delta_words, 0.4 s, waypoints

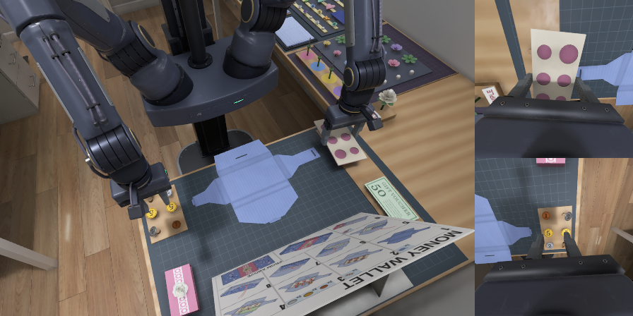R -235 583 274, 0 100 0, -92 0 -38, 40. L 259 633 494, 0 100 0, -97 0 -24, 86. Base. Camera 694, -5 82 56, 100 7 0

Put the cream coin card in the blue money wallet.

R near 1 L left 111 up 3 near 42 cw 35 close 3 B500500500
